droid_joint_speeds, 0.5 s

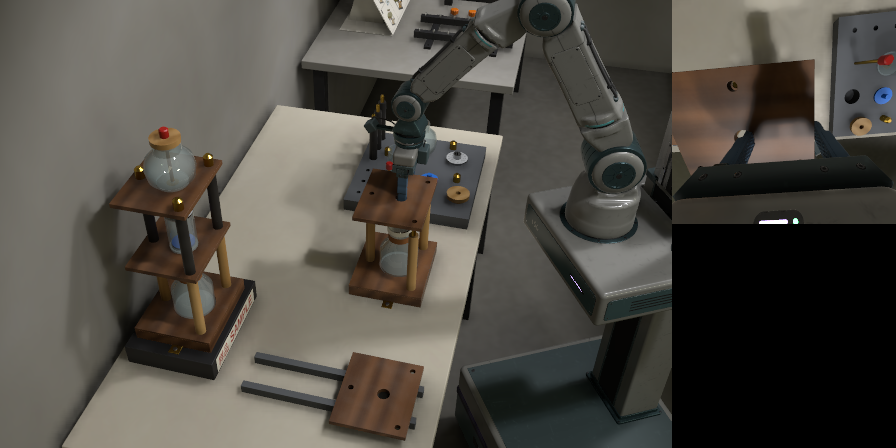R joints 18 23 -13 120 8 38 -5, 435 -202 189, 1 0 -100, -51 -86 0, 78. Torso joints 532. Base. Camera 944 1205 1325, -18 -75 -64, -97 25 -2

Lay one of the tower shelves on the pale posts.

[0.01, 0.04, 0.01, 0.02, 0.02, -0.06, -0.02, 0.38, 0.000, 0.000, 0.000, 0.000]
